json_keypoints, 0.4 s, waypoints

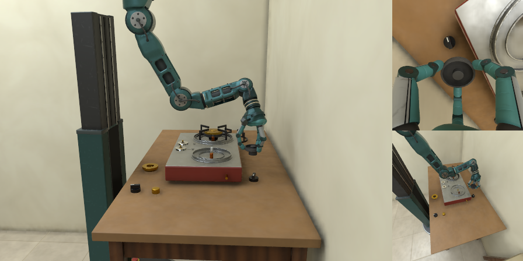R 530 0 128, 0 0 -100, -57 82 0, 62, tips 0 -39 152, 34 20 152, -34 20 152. Base. Camera 512 -1332 527, -16 96 -24, 99 16 -1
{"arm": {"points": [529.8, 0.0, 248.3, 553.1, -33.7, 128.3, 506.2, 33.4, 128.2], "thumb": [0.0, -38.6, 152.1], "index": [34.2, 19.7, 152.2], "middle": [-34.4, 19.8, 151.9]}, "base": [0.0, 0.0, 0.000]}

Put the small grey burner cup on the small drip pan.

{"arm": {"points": [402.5, 6.5, 261.8, 421.5, -21.1, 141.8, 383.0, 33.9, 141.8], "thumb": [0.0, -24.0, 147.8], "index": [16.2, 9.3, 146.5], "middle": [-17.0, 9.2, 146.3]}}
